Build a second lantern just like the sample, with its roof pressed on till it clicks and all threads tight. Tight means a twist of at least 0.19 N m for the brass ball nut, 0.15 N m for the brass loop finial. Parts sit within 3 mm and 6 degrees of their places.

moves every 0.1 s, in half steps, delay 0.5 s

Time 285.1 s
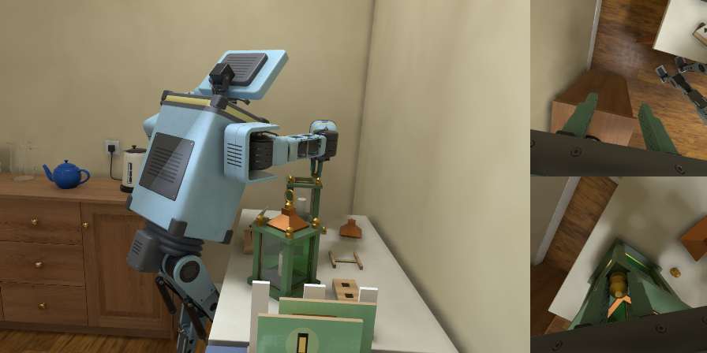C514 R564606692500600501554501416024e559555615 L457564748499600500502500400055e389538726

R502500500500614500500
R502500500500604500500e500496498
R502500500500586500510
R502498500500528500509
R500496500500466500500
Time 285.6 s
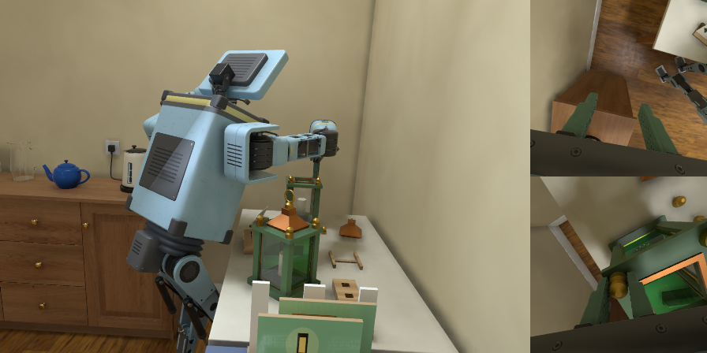C514 R564606692500600500452500412024e559555615 L457564748499600500502500400055e389538726

R498498500500420500500
R498500500500396500500
R500500500500386500500e500496500
R500498500500384500500
R500498500500384500500
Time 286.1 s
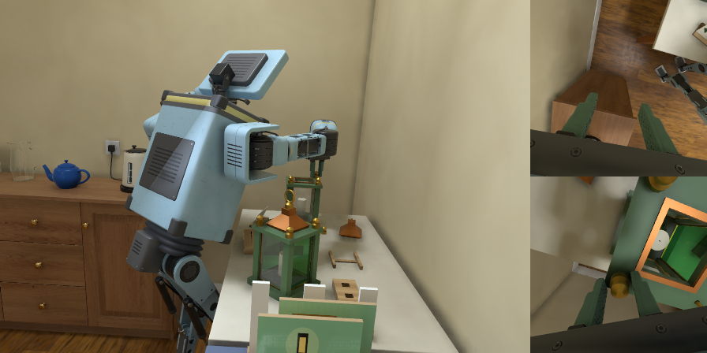C514 R564605692500600501419500442033e559554615 L457564748499600500502500400055e389538726

R500502500500386500500
R500500500500386500500e500496500
R500500500500386500500
R500498500500386500500
R500502500500386500500
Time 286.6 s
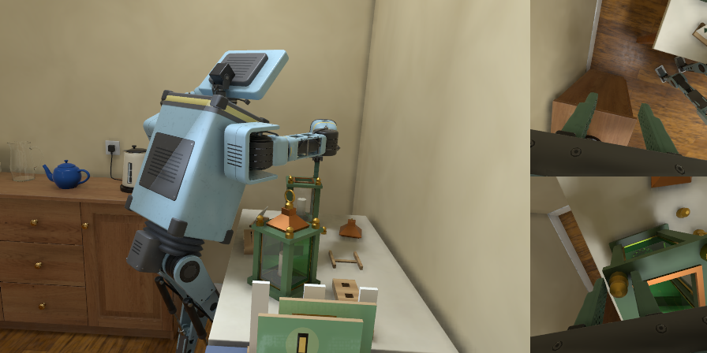C514 R564605692500600501508501400033e559555614 L457564748499600500502500400055e389538726

R500500500500386500500e500496500
R500500500500386500500
R500498500500384500500
R498502500500384500500
R500500500500386498500e500496500
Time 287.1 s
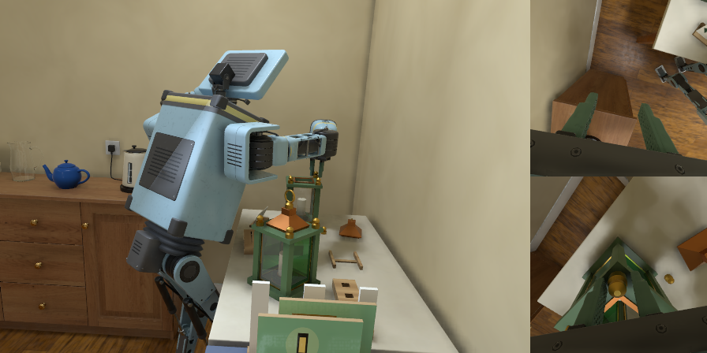C514 R564605692500600501586501449033e559555614 L457564748499600500502500400055e389537726

R500500500500386498500
R500498500500386500500
R500502500500386500500
R500500500500386500500e500496500
R500500500500386500500
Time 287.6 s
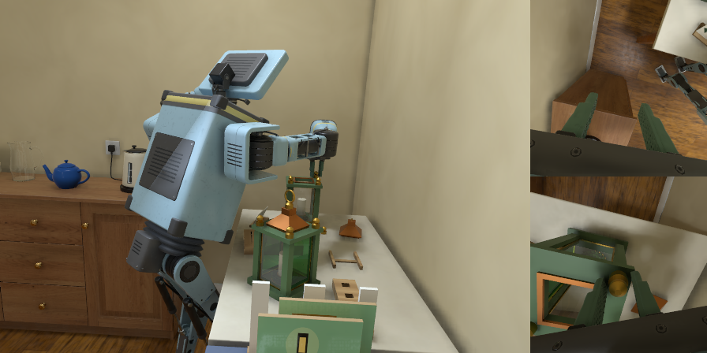C514 R564605692500600500580500560033e559555615 L457564748499600500502500400055e389538726

R500498500500396500500
R500502500500416500487
R500500500500474500500
R500500500500534500500e500494500
R500500498500580500500
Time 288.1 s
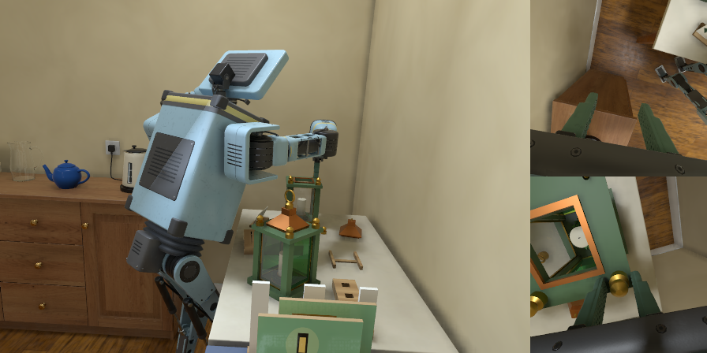C514 R564605692500600501487499599033e559555615 L457564748499600500502500400055e389537726

R500500498500604500500
R500500500500614500500
R500500500500614500500e500496500
R500500500500614500500
R500500500500614500500
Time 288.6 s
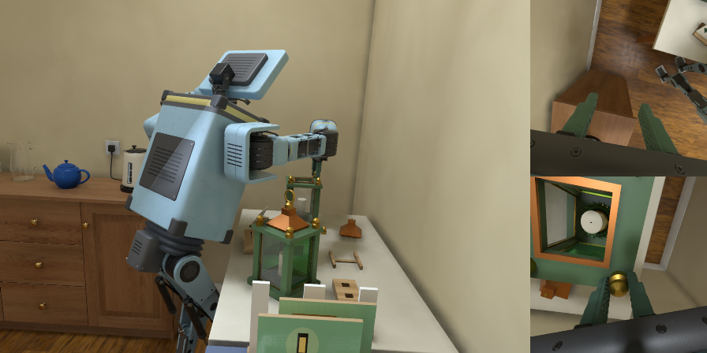C514 R564605692500600501481499598024e559555615 L457564748499600500502500400055e389537726

R500500500500614500500
R500500500500616500500e500496500
R502500500500616500500
R502500500500614500500
R502500500500614500500e498498502
